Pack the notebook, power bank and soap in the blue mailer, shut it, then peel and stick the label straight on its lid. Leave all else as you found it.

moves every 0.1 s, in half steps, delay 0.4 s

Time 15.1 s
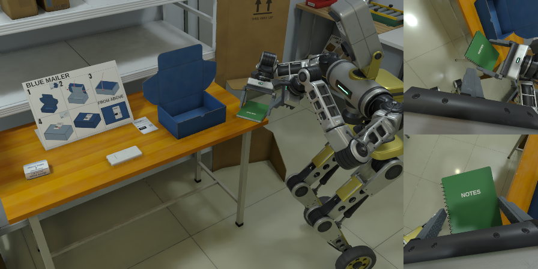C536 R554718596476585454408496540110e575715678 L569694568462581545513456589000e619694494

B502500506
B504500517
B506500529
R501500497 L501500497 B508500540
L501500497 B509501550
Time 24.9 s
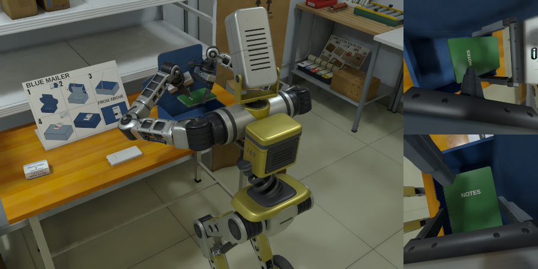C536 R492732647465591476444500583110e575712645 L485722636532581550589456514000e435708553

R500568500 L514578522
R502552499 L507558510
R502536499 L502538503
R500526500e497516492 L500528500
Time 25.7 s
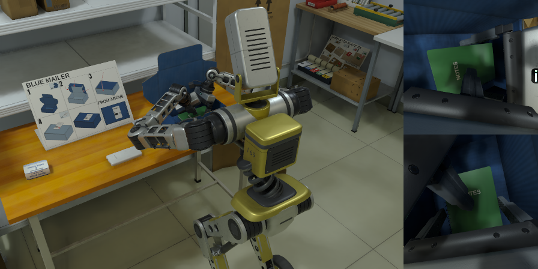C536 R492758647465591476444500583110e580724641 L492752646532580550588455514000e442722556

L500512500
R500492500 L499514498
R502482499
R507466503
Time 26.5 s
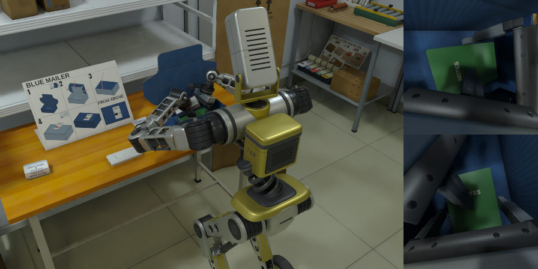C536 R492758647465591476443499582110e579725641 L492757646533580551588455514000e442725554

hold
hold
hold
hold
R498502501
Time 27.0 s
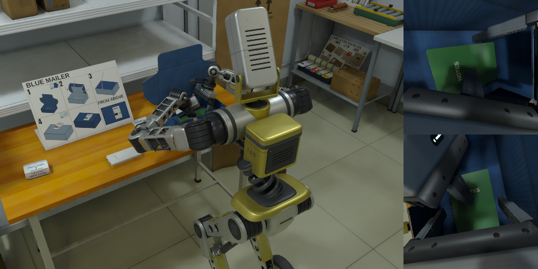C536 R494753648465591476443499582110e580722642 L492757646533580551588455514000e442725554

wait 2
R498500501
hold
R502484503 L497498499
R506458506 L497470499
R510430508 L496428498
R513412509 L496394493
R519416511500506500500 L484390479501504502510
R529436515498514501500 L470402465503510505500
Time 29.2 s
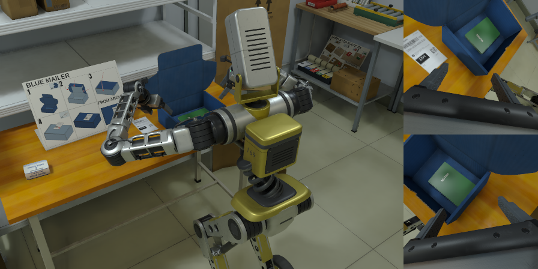C536 R524731663448585510513496599110e612718642 L453730609543578546588477457092e426710517

R561512525503548508500 L413530420506534513500
R555510522502542506500 L417530423506534513500
R539508516500530504500 L429526434507528510500
R519504507499514503500 L448520453505520508500
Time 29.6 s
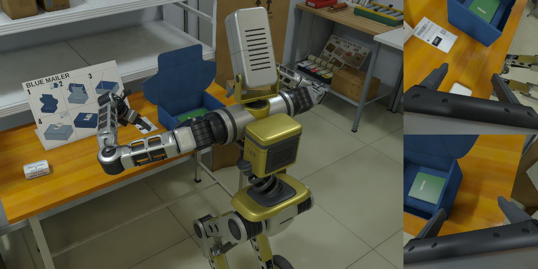C536 R538734669451581531551498586110e628718636 L434736591547579540575489434092e427707502

L470512472502512506500
L488506489499506503500
hold
hold
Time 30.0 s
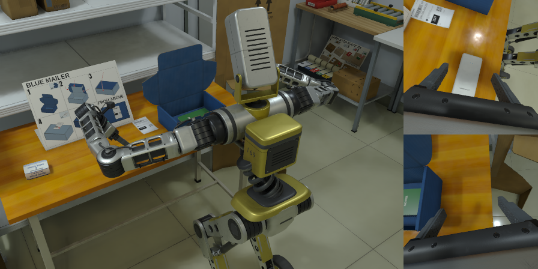C536 R548736673457579545572500569110e637715630 L417741575549581533559498419092e428704495

hold
L506528506
L514556510501498502497
L516564511
L515556509501500502492
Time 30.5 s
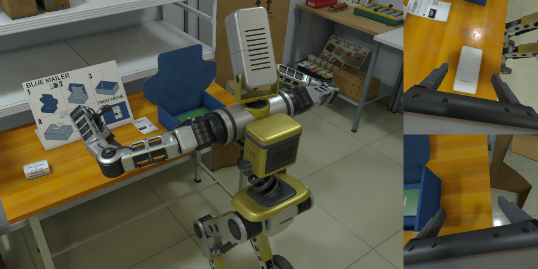C536 R548736673457579545572500569110e638715630 L414743572549582532555499417092e428704495

L513550509
L510540508
L505522504
hold
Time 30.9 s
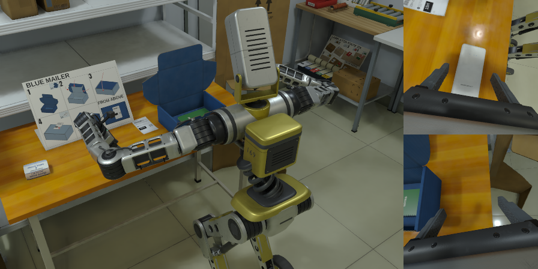C536 R548736673457579545572500569110e638715630 L417752574548582532556500417089e428706495

L500500500
L500500500498500501472
hold
hold
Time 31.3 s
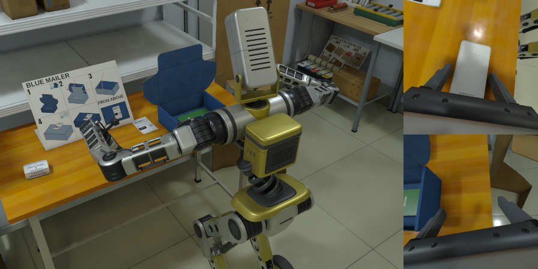C536 R548736673457579545572500569110e638715630 L419760575548582532556501417081e429709495

hold
hold
hold
L500472500
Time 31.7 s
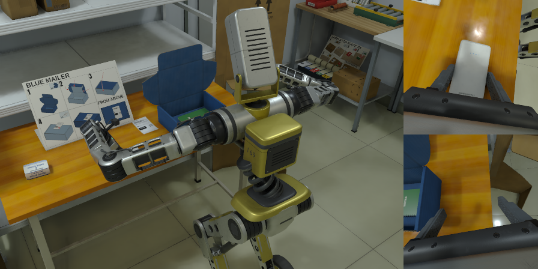C536 R548736673457579545572500569110e638715630 L419761575547582532556500417068e429709496

L504444502
L517430515502500499500
L533432533502498496500
L557442556502498496500
L578454573502498496500e493512540
L585460581504498495500e491512553
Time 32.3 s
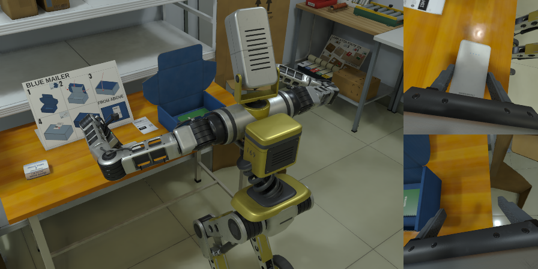C536 R548736673457579545572500569110e638715630 L420753576547582532556500417068e428707495

L585460581504496495500e494518561
L585462581504496495500
L585464581504498495500
L584470582
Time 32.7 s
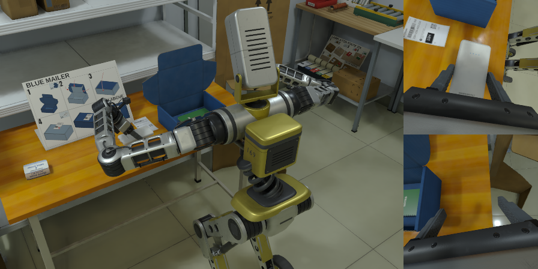C536 R548736673458579545572500569110e638715630 L433741589549581534557500418068e427708501

L586476582
L587486584499500503500
L586494585498500504500
L585496583498502504500
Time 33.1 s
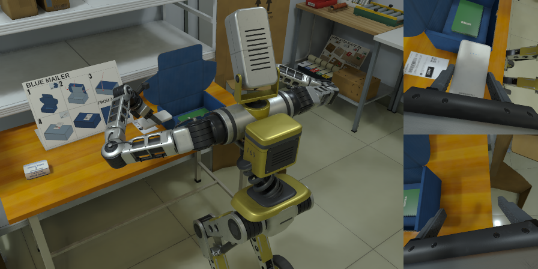C536 R548736673458579545572500569110e638715630 L452733608551578537558500419068e426712516

L585498583498502504500
L583500580498502504500
L577500574498502504500
L560500559
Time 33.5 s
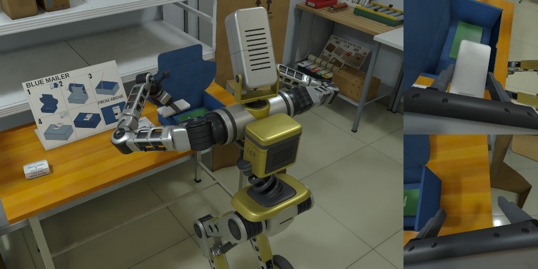C536 R548736673458579545572500569110e638715630 L471731626549580535558500419068e430714539

L540500541499500503500
L517500520
hold
L497500499
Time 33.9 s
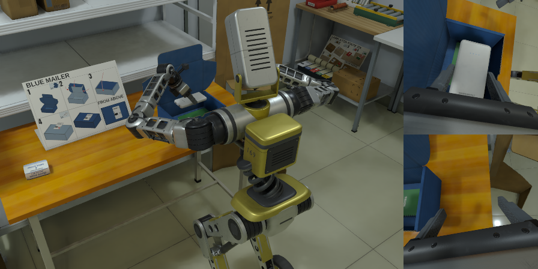C536 R548736673458579545572500569110e638715630 L487731642548582532557500418068e440712560

hold
L500504500
L499528498
L499556498502500499500
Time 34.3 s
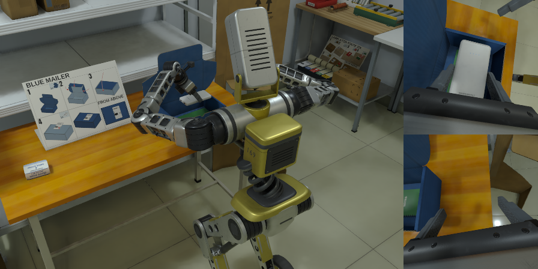C536 R548736673457579545572500569110e638715630 L493731647546583532557500418068e445710566

L499576498
L499580498
L502568499
L500552500
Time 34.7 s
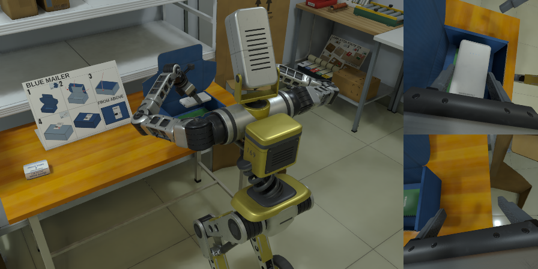C536 R548736673457579545572500569110e638715630 L493735647546582532557500418068e445711565

L500536500
L502528499500502500514
L500514500
hold
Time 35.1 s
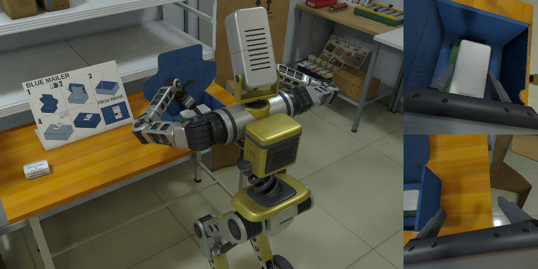C536 R548736673457579545572500569110e638715630 L493751647547582533557501418068e445720562

hold
hold
hold
L500470500
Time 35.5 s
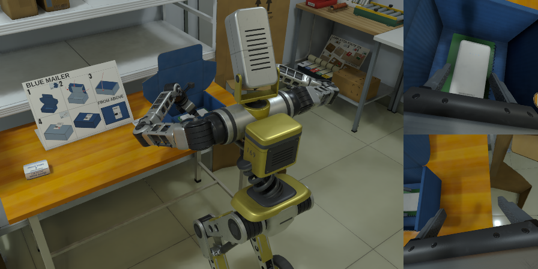C536 R548736673457579545572500569110e638715630 L493756647547582533556501417082e446722561

L500436500
L500408500
L495400496500496500500
L471422485500484500500
L443456470501468502500
L422480460501456502500
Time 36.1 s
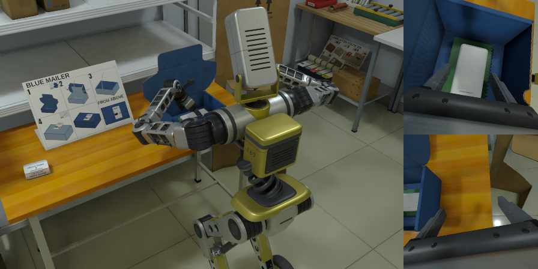C536 R548736673457579545572500569110e638715630 L493750647547582533556501417082e445719562

L411494455501452502503
L408500453501450502500
L406500451501448502500
L406500451501448502500
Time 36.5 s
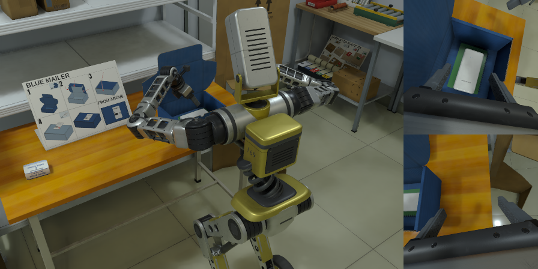C536 R548736673457579544572500569110e638715630 L486733644542582539566502425082e439712559

L406500451501448502500
L405500449502448503500
L404500448502448503500
L404500448501450502500
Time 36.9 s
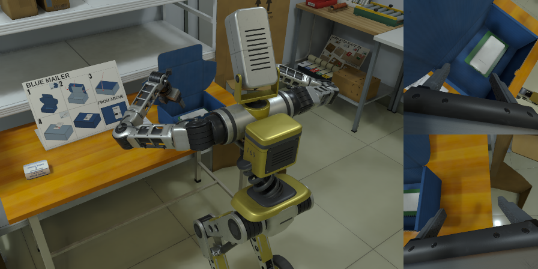C536 R548736673457579544572500569110e638715630 L466732633523582553590503456085e430712541

L406500446501450502500
L406500446499448503500
L405500445499448503500
L405502445502448503500
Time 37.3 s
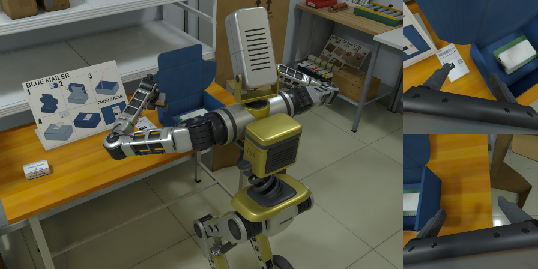C536 R548736673457579545572500569110e638715630 L445732622499581559600506495085e426710524

L405504442502448503500
L405506442502448503500
L405508442504448502500
L406510439504448502500
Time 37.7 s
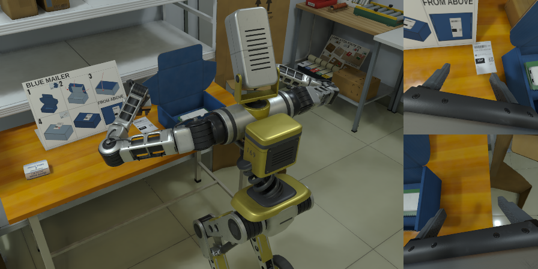C536 R548736673457579545572500569110e638715630 L424732609475581554594507533085e425707511

L408510438502448503500
L408512438502450503500
L408512438504450502500
L409512437504448502500
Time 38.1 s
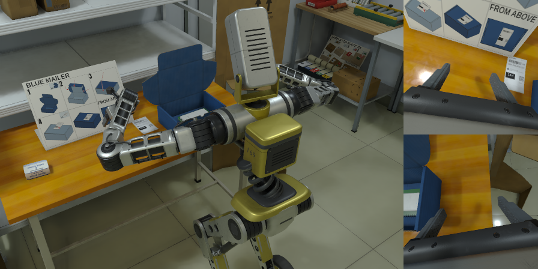C536 R548736673457579545572500569110e638715630 L403733596454579541573507568085e426704503

L409512437502448503500
L411512439502448503500
L412510438505448504500
L412510438505450504500
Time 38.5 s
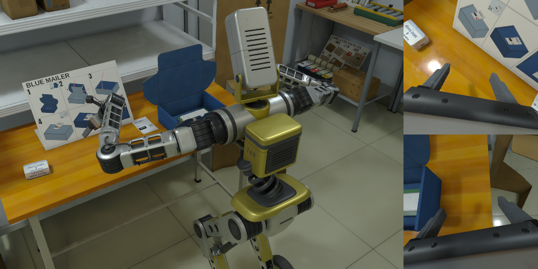C536 R548736673457579545572500569110e638715630 L382736582440577522542506591085e426704500

L412512438502450503500e494504539
L416512440502450503500
L421510444502452503500
L437508455502462503500
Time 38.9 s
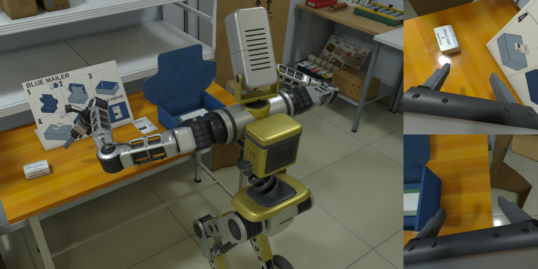C536 R548736673457579545572500569110e638715630 L363738568434575499502504600085e426705503

L457504471502474503500
L479502485501488502500
hold
L498500501500500500500
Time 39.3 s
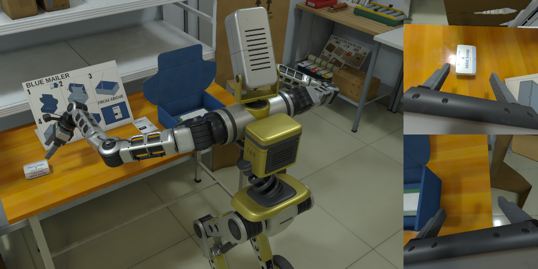C536 R548736673457579545572500569110e638715630 L344741554438574475465502594085e425707513

hold
hold
L493526500500500500500
L485554495500498500500e504506514
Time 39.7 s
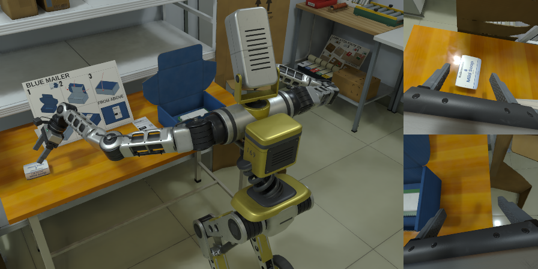C536 R548736673457579545572500569110e638715630 L338742550441574469454500589085e425706519

L481562493
L483554492501498502497
L487548494500498500497
L488538493500500500497
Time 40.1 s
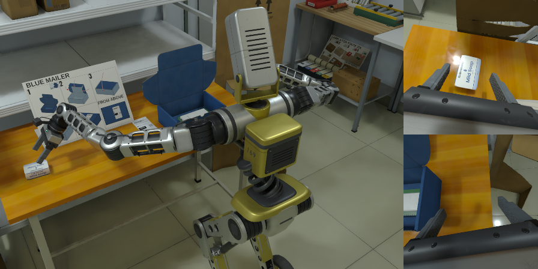C536 R548736673457579545572500569110e638715630 L337744550441574468453500588085e425707520

L492520495
L498506497500500500497
L500500500
L501500502500500500497
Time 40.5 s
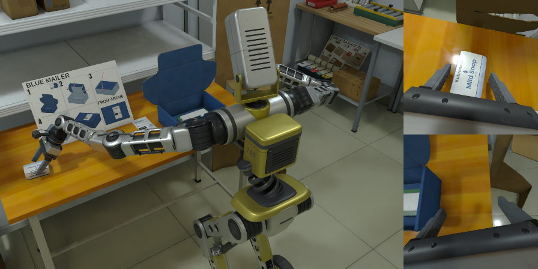C536 R548736673457579545572500569110e638715630 L334757548441574467451500587082e426709526

L500500500
L499500498500500500497
hold
L501498502500500500497
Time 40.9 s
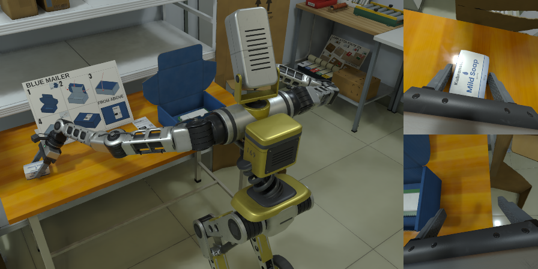C536 R548736673457579545572500569110e638715630 L333759547441574468452500588075e426710528

hold
L500500500500500500497
hold
L500500500500500500497
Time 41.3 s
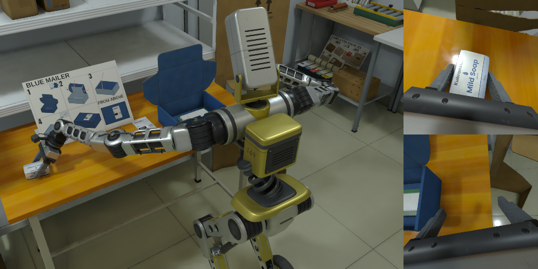C536 R548736673457579545572500569110e638715630 L333759547441574468452500588069e426710528

L500500500
L500500500500500500497
hold
L500500500500500500497
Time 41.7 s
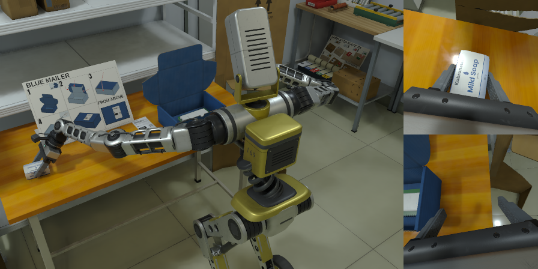C536 R548736673457579545572500569110e638715630 L333759547441574468452500588063e426710528

L500500500500500500497
L500500500500500500497
L500500500500500500497
L500500500500500500497
L500496500500500500497
L500472500500500500497
L501448502500502500497e491474479
L516438511500510500497
L534442523500520500497
L553460535501530502497
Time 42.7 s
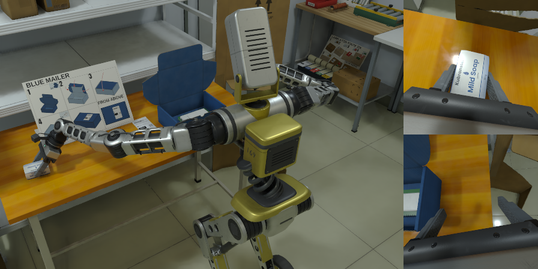C536 R548736673458579545572500569110e638715630 L333758547441574468452500588061e426710528

L567476545501538502497
L579482552500546500497
L586480556502550499497
L590480559502550499497
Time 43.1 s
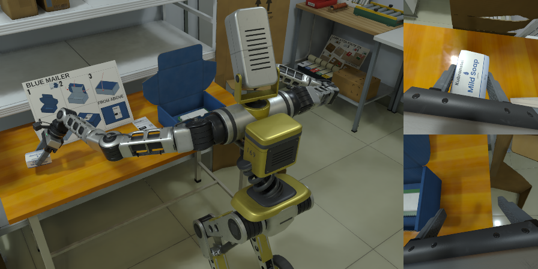C536 R548736673457579545572500569110e638715630 L338746551438574474462500592061e425705518

L591482560500550500497
L591482560501550502497
L593480559503552501497
L593480559502552499497
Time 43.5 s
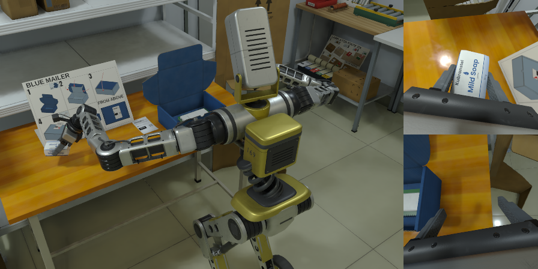C536 R548736673457579545572500569110e638715630 L356741563432574498496499600061e426702501

L593480559500550500500
L594480561501550502500
L596480560503552501497
L593480556501552502497
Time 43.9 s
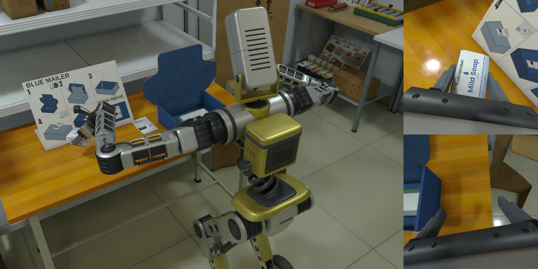C536 R548736673457579545572500569110e638715630 L376737575436573524533499594061e428699493

L593480556501550502500
L595482558502550499500
L596486557500550500497e492506524
L595490558501550502500e491508534
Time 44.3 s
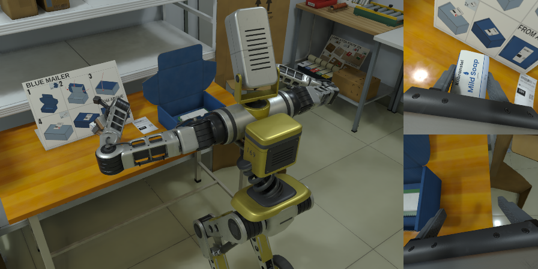C536 R548736673457579545572500569110e638715630 L397733588449572547567499575061e428698491

L596494560500550500497e489514543
L596496560500550500497
L593498559500550500497
L593500559498550501497
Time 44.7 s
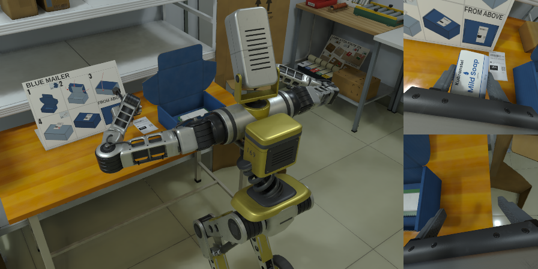C536 R548736673457579545572500569110e638715630 L418730601470572563590499544061e427699494

L593500559498550501500
L593500556500550500497
L592500555500550500497
L592502555498550501500
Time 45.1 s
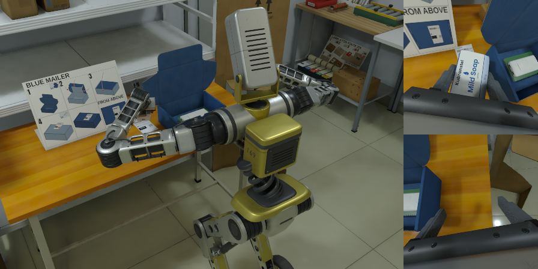C536 R548736673458579545572500569110e638715630 L438729615495572569600500507061e425703506

R500500500 L592500555498550501500e516506587
L592500555500550500497
L591500553500548500500
L589500552500548500500
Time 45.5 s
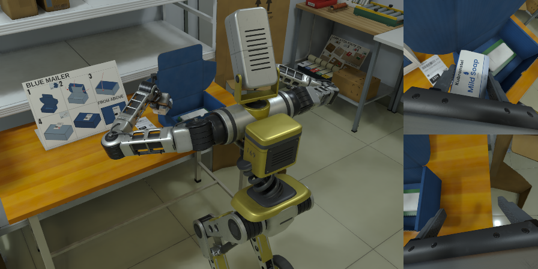C536 R548736673458579545572500569110e638715630 L459729627521573565595500469061e425707523

L585500550501548502497
L571500540500540500500
L551500527500528500500
L527498516501514502497
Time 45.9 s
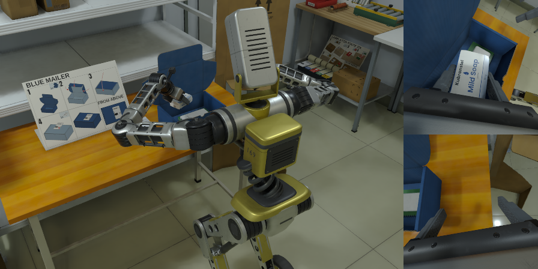C536 R548736673458579545572500569110e638715630 L480730640544574552576500436061e430709544

L509498506500504500497
L500500500500500500497
L499500498500500500497
L500500500500500500497
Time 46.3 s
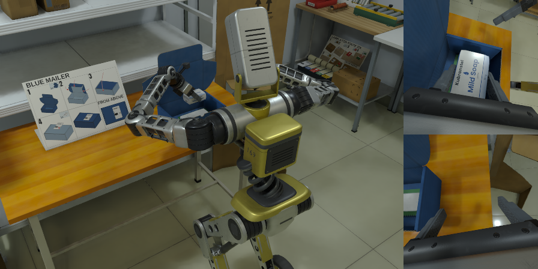C536 R548736673458579545572500569110e638715630 L493730648556574538556500417061e440709560

L500516500500500500497
L499542498500500500497
L497562499500500500497
L499572498501498502497
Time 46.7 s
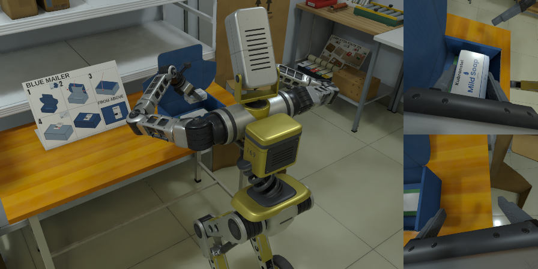C536 R548736673457579545572500569110e638715630 L494730648556574537556500417061e441709562

L499562498503498501497
L499544498502500499497
L497532499
L500528500498500501515
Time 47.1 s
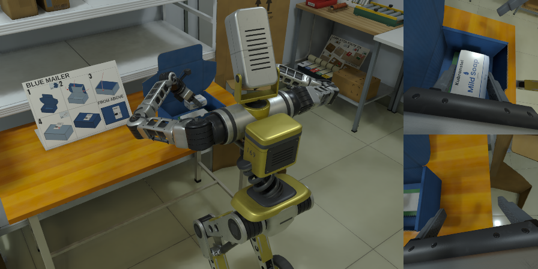C536 R548736673457579545572500569110e638715630 L494740648556574537556500417061e441713560

L502518499
L500506500500500500500
hold
hold
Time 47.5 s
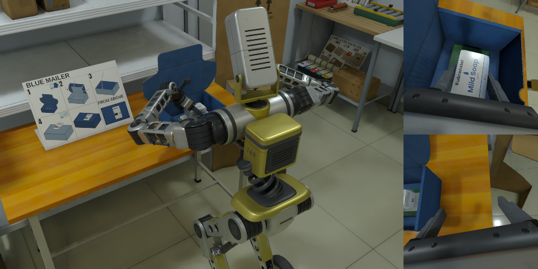C536 R548736673457579545572500569110e638715630 L493750648556574538556500417062e442718558

R491476504500484496487 L500472500
R481454507499466491470 L500442500
R478442510498456489500 L496416498
R476438511498454489484 L488402493500500500492
R476436511500452488500 L465402480503494505500
